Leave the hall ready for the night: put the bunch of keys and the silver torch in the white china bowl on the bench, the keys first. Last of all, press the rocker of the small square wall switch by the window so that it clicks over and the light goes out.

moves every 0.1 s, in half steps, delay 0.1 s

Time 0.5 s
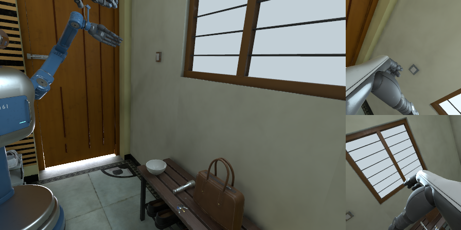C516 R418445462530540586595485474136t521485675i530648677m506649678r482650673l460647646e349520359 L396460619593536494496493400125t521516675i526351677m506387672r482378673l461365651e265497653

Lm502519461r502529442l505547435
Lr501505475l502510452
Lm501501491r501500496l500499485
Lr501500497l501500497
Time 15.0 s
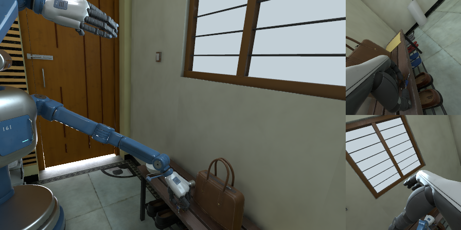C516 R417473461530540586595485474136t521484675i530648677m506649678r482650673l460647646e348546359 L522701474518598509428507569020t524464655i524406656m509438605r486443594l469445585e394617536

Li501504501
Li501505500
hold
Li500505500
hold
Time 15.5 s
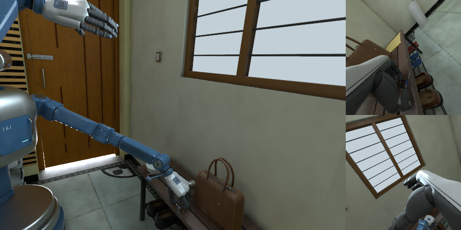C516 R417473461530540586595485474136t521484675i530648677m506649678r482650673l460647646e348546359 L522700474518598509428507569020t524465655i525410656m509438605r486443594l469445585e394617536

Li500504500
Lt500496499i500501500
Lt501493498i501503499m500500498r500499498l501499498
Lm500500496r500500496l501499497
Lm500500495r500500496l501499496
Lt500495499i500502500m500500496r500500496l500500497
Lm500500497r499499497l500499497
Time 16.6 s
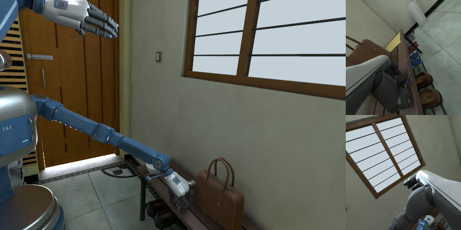C516 R417473461530540586595485474136t521484675i530648677m506649678r482650673l460647646e348546359 L521701474518598509428507569014t524461655i525414654m509438598r486442588l469443579e394617537

L494480503
L494474503t500496499i500503500
L492472502t500497499m500499498r500499498l501500498
L492474502t500497499i500504499m500499497r500499496l500499497
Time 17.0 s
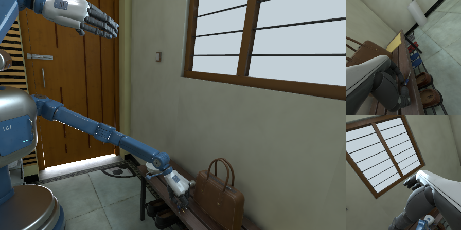C516 R418473461530540586595485474136t521484675i530648677m506649678r482650673l460647646e348546359 L521697474518598509428507569008t525457654i525416655m509438597r486442587l469443579e394617541

L494478503t500496499i500504499m500499496l500499497
L496486502t500499501i500500501m500501510r500502509l501502508
L496492500t500497502i500502502
Lt500496502i500503502
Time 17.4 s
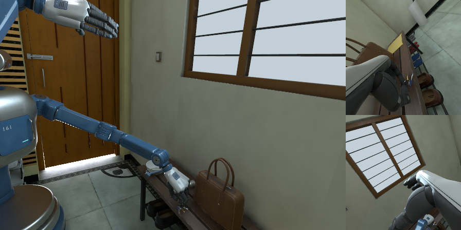C516 R417472461530540586595485474136t521484675i530648677m506649678r482650673l460647646e348546359 L520693474518598509428507569003t525453654i526418656m509439600r486443590l470444581e395616544

Lt500495500i501504500
Lt500495500i501505500
Lt500496500i501505500
Lt500502500i499494500
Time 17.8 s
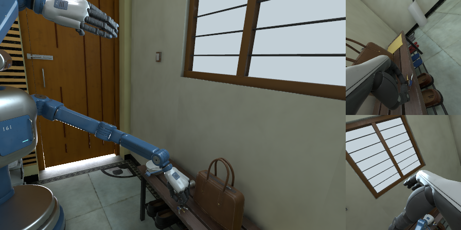C516 R418473461530540586595485474136t521484675i530648677m506649678r482650673l460647646e348546359 L520693474518598509428507569000t525447655i527424657m509438605r486443594l470444585e395616545

L497496501497496501500t500507500i498489500
L497496501497490501500t500510500i498487500
L497498501495484501500t499511501i498489500
L498498499492480502500t499510500i498490499
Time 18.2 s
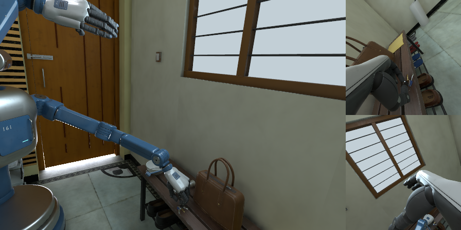C516 R418473461530540586595485474136t521484675i530648677m506649678r482650673l460647646e348546359 L520693474517598509425507566006t525453655i525414657m509438605r486443594l470444585e395617545

L500498500489474503500t499510500i499490499
L498496499489470503500t498510504i498490504
L500498500489468503500t497508506i498492506
L500498500487466502500
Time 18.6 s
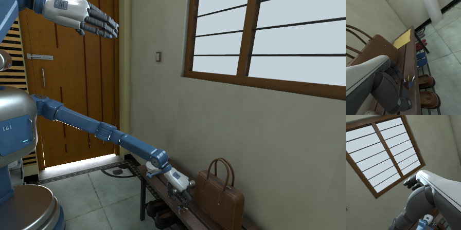C516 R418473461530540586595485474136t521484675i530648677m506649678r482650673l460647646e348546359 L521694474513599504414509550026t523467656i523400658m509438605r486443594l470444585e395618545

L500500500488466505500
L500500500488466505500
L499498497489468503500
L498498499489468503500t501500500
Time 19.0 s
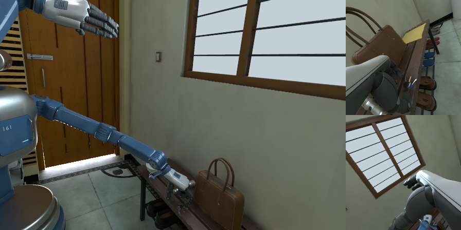C516 R418473461530540586595485474136t521484675i530648677m506649678r482650673l460647646e348546359 L521694473509600497403510522033t521471661i522395662m509438605r486443594l470444585e394619543

L500498500489466503500
L500500500489466503500
L498500499489468503500
L498500499491470504500e498490460
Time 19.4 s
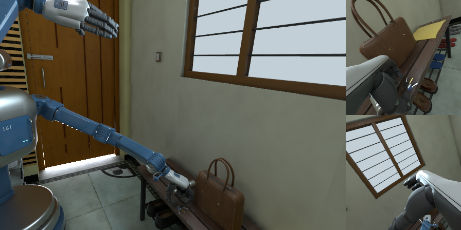C516 R417473461530540586595485474136t521484675i530648677m506649678r482650673l460647646e348546359 L522694473509599491400509498033t522471661i522395662m509438605r486443594l470444585e394619541

L500500500491474504500
L498498499494480503500
L497496501497488501500
L497494501498492499500
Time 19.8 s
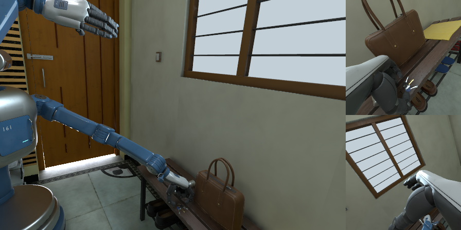C516 R418473461530540586595485474136t521484675i530648677m506649678r482650673l460647646e348546359 L522695472508599485403505478033t522471661i522395662m509438605r486443594l470444585e394618536

L498496503497494501500
L497498501499496502500
hold
hold
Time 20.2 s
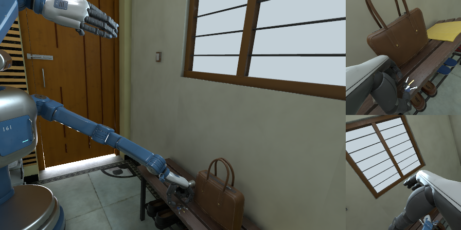C516 R417473461530540586595485474136t521484675i530648677m506649678r482650673l460647646e348546359 L522695472509598484404504473033t522471661i522395662m509438605r486443594l470444585e393618535

hold
Lt500500499i500501499
L496500502t501497494i501504494
L498504503499502497500t500498499i500503499r500500499l500500499
L497506505t500501501i500500499r499500500l499500500
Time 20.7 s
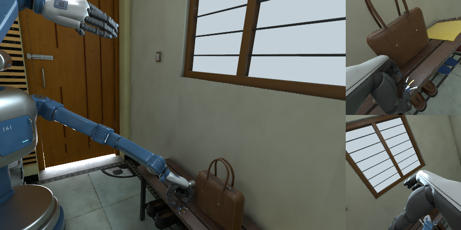C516 R417473461530540586595485474136t521484675i530648677m506649678r482650673l460647646e348546359 L522695472509598485404504473029t523469657i523399658m509438605r486443594l470444585e393618534

L499506506498502499500t501499497i500501498r500500501l500500501
L500506504498504499500t500498500i500502498m500500499r500500499l501500500
L498508503t500500499i500499500m499500500r501500500l501500500
L496508502t500499500i500500499r500499500
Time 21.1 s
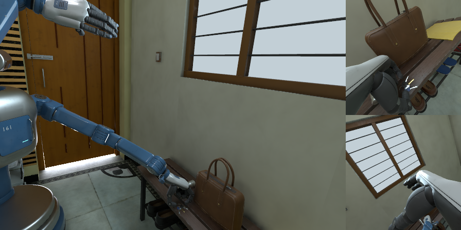C516 R417473461530540586595485474136t521484675i530648677m506649678r482650673l460647646e348546359 L523697473509598484403505476028t523468658i523400657m509438605r486443593l470445585e393619535

L496508502t501496498i501503498m500500498r500500498l500500498
L496508502t501493498i501507498m501500495r500500496l501500496
L496508502t501501498i500499500m500500501r500500501l500500501
L497508501t500503499l500500502
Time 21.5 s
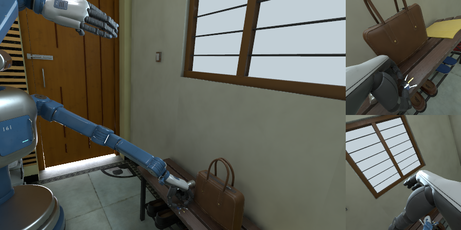C516 R417473461530540586595485474136t521484675i530648677m506649678r482650673l460647646e348546359 L523700473509598484403505476022t523464655i524403656m509438602r486443591l470445582e393620534

L497506501
L496502502
L496496502
Lt500502500
L496496502t500502500
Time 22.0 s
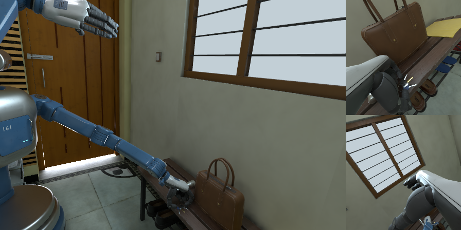C516 R417473461530540586595485474136t521484675i530648677m506649678r482650673l460647646e348546359 L523701473509598484403505476027t523467655i523399656m508438605r486443594l470445584e392620533

Lt500501500
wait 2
Lt500494500i500503500
L496498502t501493500i501505500
Lt501494500i501505500
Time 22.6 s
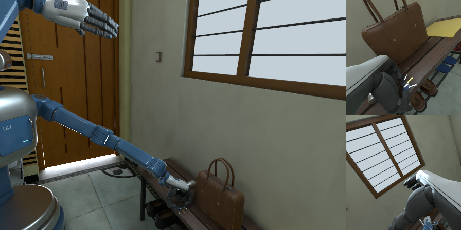C516 R417473461530540586595485474136t521484675i530648677m506649678r482650673l460647646e348546359 L523701473509598484403505476024t524465654i524401656m508438605r486443594l470445584e392620533

Lt500497500i500505500
Lt500500499i500502499
Lt500498499i501503498m500500497r500500497l500500498
Li501503498m501500495r500500496l501500496
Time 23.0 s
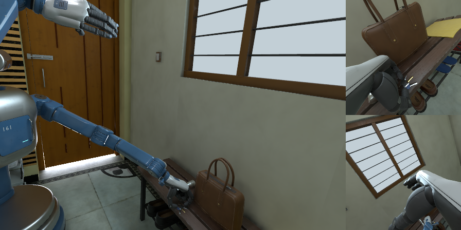C516 R417473461530540586595485474136t521484675i530648677m506649678r482650673l460647646e348546359 L523701473509598484403505476020t524463654i524404656m508438605r486443594l470445584e392620533

L496498500t500495499i501505499r500500496
Lm500500495r500500496l501499496
Lt500494499i500506499m500500496r500500496l500499496
Li501507498m500500496r500499496
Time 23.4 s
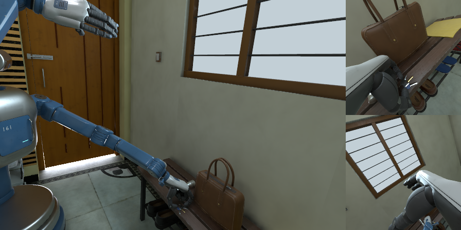C516 R417472461530540586595485474136t521484675i530648677m506649678r482650673l460647646e348546359 L523701473509598484403505476020t524462654i524404656m509438599r486443589l470444580e392620533

Lt500493498i501508497m500500496r499499496l500499497
Lt501492498m500500496r499499496l500499497
Li502509497m500499496l500499497
Lm500499497r500499497l500499498
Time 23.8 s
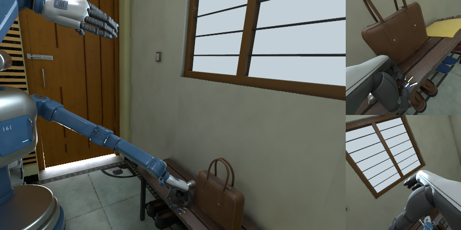C516 R417473461530540586595485474136t521484675i530648677m506649678r482650673l460647646e348546359 L523701473509598484403505476020t524462655i524404656m509438594r486442583l469442575e392620533

hold
Li501509497m500499498r500498498l500499498
L496494502501500498500
L495486501503500499500
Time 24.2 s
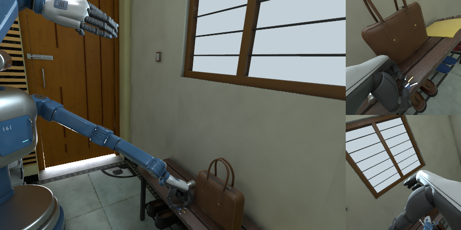C516 R417473461530540586595485474136t521484675i530648677m506649678r482650673l460647646e348546359 L523701473510598484403505476020t524462655i524404657m509437590r486440580l469441573e392620533

L495472501504498498500
L496454500506498497500
L495436501509498496500
L493416500512498495500
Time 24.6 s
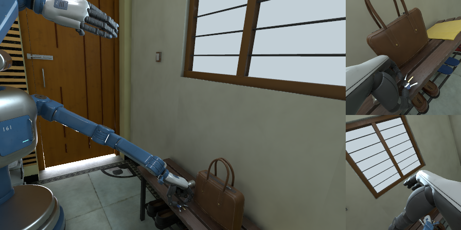C516 R417473461530540586595485474136t521484675i530648677m506649678r482650673l460647646e348546359 L522692473513599489404510475021t524462655i524405657m509436589r486440580l469441572e394619537

L487406513515498495500
L481406535516496493500e514472548
L472428563517496494500
L466456582516496496500
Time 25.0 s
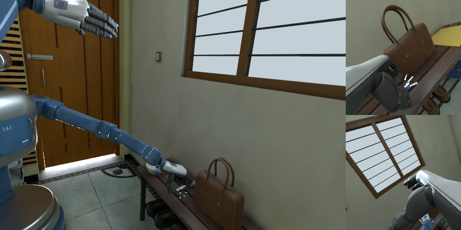C516 R417472461530540587595485474136t521484675i530648677m506649678r482650673l460647646e348546359 L519674481520598501406519473021t524462655i524405657m509436589r486440580l469441572e396614551

L461480593516496496500
L460494599516496496500
L460500599515496497500e485508584
L459502601515496497500e484502581
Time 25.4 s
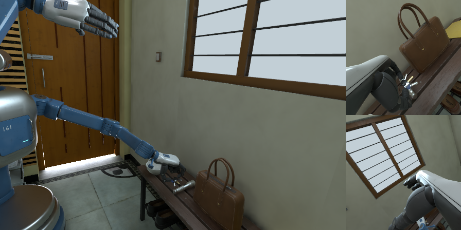C516 R418473461530540586595485474136t521484675i530648677m506649678r482650673l460647646e348547359 L512671499525596512408527473021t524462655i524405657m509436589r486440580l469441572e394616567

L460500599518496497500e482498578
L460502599518496497500
L460502599516494496500
L459502601516494496500
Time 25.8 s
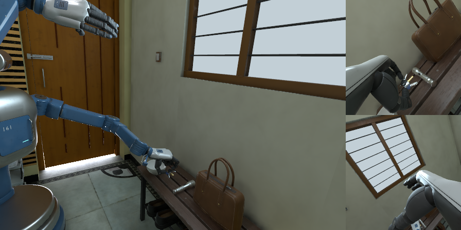C516 R417473462530540586595485474136t521484675i530648677m506649678r482650673l460647646e348547359 L504671521529593524410535474021t524462655i524405657m509436589r486440580l469441572e390617587

L459500601517496494500e473494570
L459502601519494495500
L461500598516494496500
L463502594516496496500
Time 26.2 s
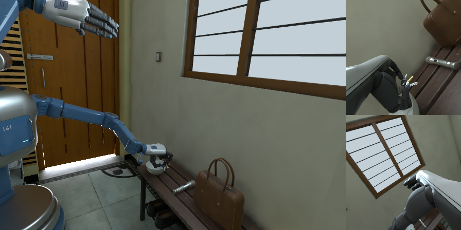C516 R417473462530540586595485474136t521484675i530648677m506649678r482650673l460647646e348547359 L494671546534586537413544476021t524462655i524405657m509436589r486440580l469441572e380616608

L467500587516496496500e470494550
L471500573514494496500e477492540
L477500554509496496500t500491496i501508497r499499499e482498527
L485500537507498500500e488500516
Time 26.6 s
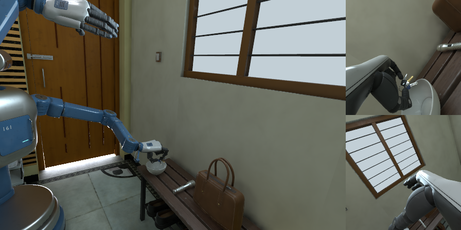C516 R418473462530540586595485474136t521484675i530648677m506649678r482650673l460647646e348547359 L488671562537581546416550479021t524462655i524405657m509436589r486440579l469441572e374615618

L491498523504498500500e496498507
hold
L497496501
hold
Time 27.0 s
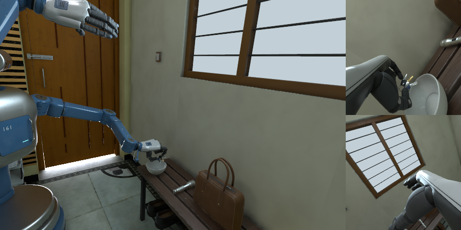C516 R418473462530540586595485474136t521484675i530648677m506649678r482650673l460647646e348547359 L487671565536580548416550479020t524462655i524404657m509436589r485439579l468441572e373614620

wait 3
L501496498
L502496497
hold
hold
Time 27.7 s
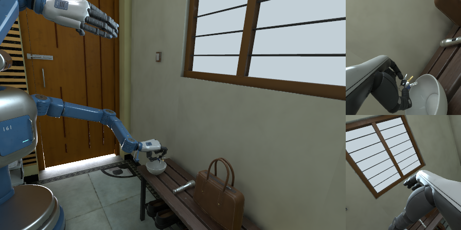C516 R418473462530540586595485474136t521484675i530648677m506649678r482650673l460647646e348547359 L488671565536580548416550479020t524462655i524404657m509436589r485439579l468441572e373614620

hold
L500510500
L503526499
L503540499
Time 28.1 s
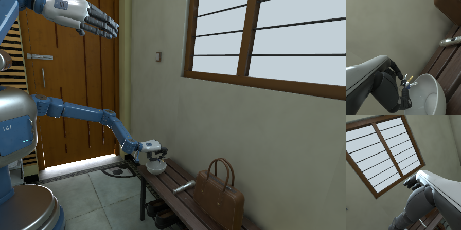C516 R417472462530540586595485474136t521484675i530648677m506649678r482650673l460647646e348547359 L488673565536580548416550479020t524462655i524404657m509436589r485439579l468441572e373615619

L502542497
L499540497
L499534497e505514484
L498524499
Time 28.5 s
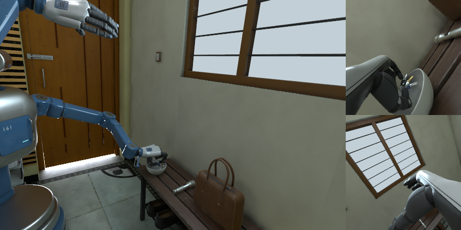C516 R418473462530540586595485474136t521484675i530648677m506649678r482650673l460647646e348547359 L488682565536580548416550479020t524462655i524404657m509436589r485439579l468441572e373619617

L498516499
L498508499500500500500
hold
hold
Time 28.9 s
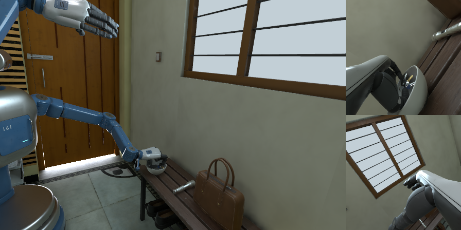C516 R418473462530540586595485474136t521484675i530648677m506649678r482650673l460647646e348547359 L488686565536580548416550479020t524462655i524405657m509436589r485439579l468441572e373621616

Lt500494498i501506498
Lt500498499i500502499
Lt500501500i500499500
hold
Lt500501500i500498500
Lt500502500i500498500m500500502r500501501l500501501
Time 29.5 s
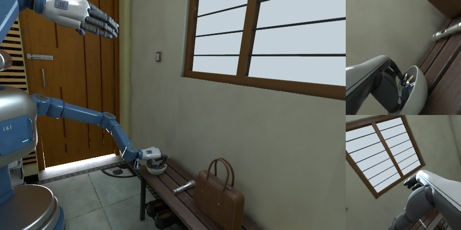C516 R418473462530540586595485474136t521484675i530648677m506649678r482650673l460647646e348546359 L488686565536580548416550479021t524463655i524404657m509436589r485439579l468441572e373621616

Lt499506501i499495500m500501508r500502506l501502505
Lt499505502i499495501m500501508r500502505
Lm500500509r500502509l501502508
Lm500501508l501501505
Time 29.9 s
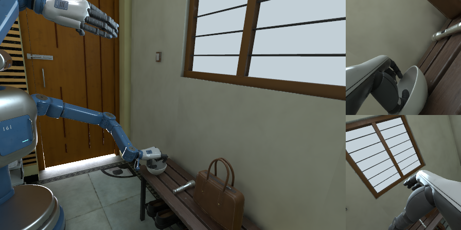C516 R418473462530540586595485474136t521484675i530648677m506649678r482650673l460647646e348546359 L488686565536580548416550479028t523468656i523399657m509437596r485441584l469443576e373621616

Lm500501506r500501506l500500504
Ll501500502
L498496499m500500501r500500503l501500502
L498486499m500500501l501500502
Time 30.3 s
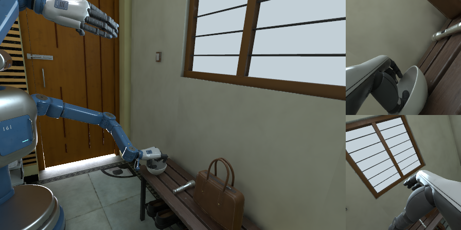C516 R418473462530540586595485474136t521484675i530648677m506649678r482650673l460647646e348546359 L488686565536580548416550479029t523469656i523398658m509438604r486443592l469444582e373621616

L498474499l501501502
L498462499
L498454499
L503442495e510478499
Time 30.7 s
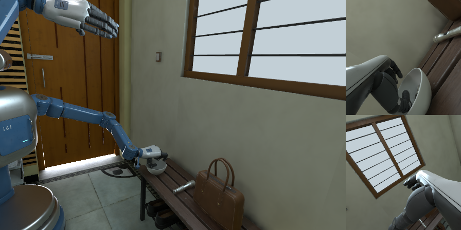C516 R418473462530540586595485474136t521484675i530648677m506649678r482650673l460647646e348547359 L488681564536580548416550479029t523469656i523398658m509438605r486443594l470445585e373618617

L510434487e516474493
L516440477
L521454473
L517468475
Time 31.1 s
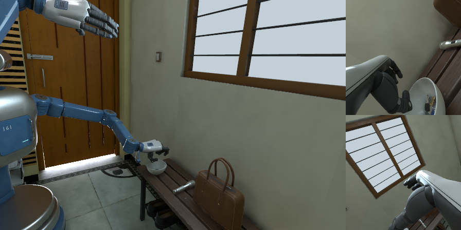C516 R417473462530540586595485474136t521484675i530648677m506649678r482650673l460647646e348547359 L491669562536580548416550479029t523469656i523398658m509438605r486443594l470445585e376614616

L513478482
L506486490
hold
hold
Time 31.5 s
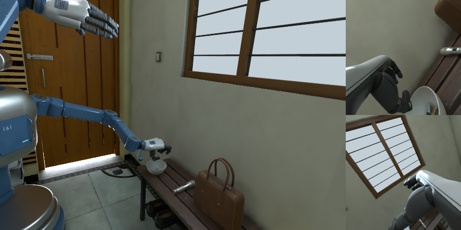C516 R418473462530540586595485474136t521484675i530648677m506649678r482650673l460647646e348546359 L494665558535580548416550479029t523469656i523398658m509438605r486443594l470445585e378613613

hold
Lt500501501i500498503m500500501
Lt500508510i500489513m499499516
Lt501525519i504472520m498480549
Lt500536517i505463513m498448564
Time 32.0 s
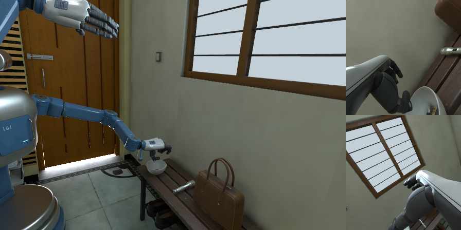C516 R418473462530540586595485474136t521484675i530648677m506649678r482650673l460647646e348546359 L494665558536580548416550479034t523471660i523393664m509439611r486443594l470445585e378614613

Lt502534507i508471504m501419548
Lt498519499i507490500m502446520
Lt498509498i505496500m502469501
Li502497500m501488499
